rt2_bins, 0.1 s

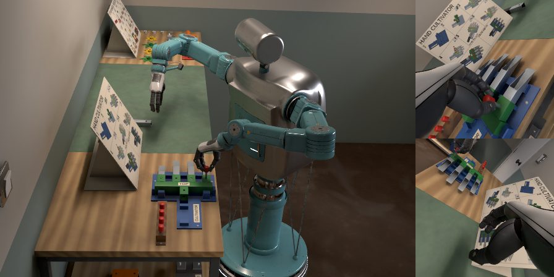R 406 -300 145, 0 0 -100, 71 70 0, 47, tips 15 15 125, 24 78 126, 6 78 126. L 444 131 97, 3 -3 -100, -63 78 -4, 9, tips 16 -34 124, 24 -58 125, 6 -59 125. Base. Camera 1357 1408 1137, -50 -70 -50, -83 56 5

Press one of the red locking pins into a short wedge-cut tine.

0 128 128 128 128 128 128 130 128 128 128 128 128 128 128 128 128 127 128 127 128 128 128 255 128 128 128 128 128 128 128 128 128 128 128 128
